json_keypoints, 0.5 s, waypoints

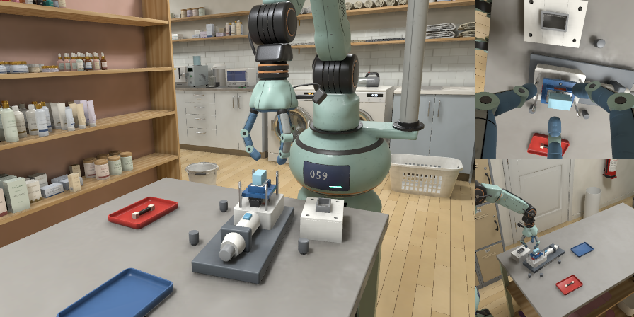R 453 -2 961, 2 1 -100, 98 -20 1, 52, tips 0 -34 146, 29 17 146, -29 17 146. Base. Camera 1120 284 1145, -84 -47 -26, -48 88 -3
{"arm": {"points": [451.5, -2.5, 1081.1, 418.4, 5.8, 960.6, 488.6, -8.8, 961.6], "thumb": [0.0, -33.7, 146.2], "index": [29.4, 17.1, 146.5], "middle": [-29.3, 16.9, 146.2]}, "base": [0.0, 0.0, 0.000]}

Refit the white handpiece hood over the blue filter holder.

{"arm": {"points": [412.4, 90.4, 1030.6, 378.6, 85.5, 910.4, 448.0, 95.7, 910.9], "thumb": [0.0, -33.0, 147.1], "index": [28.9, 16.7, 146.9], "middle": [-28.9, 16.8, 146.7]}, "base": [0.0, -0.2, 0.000]}
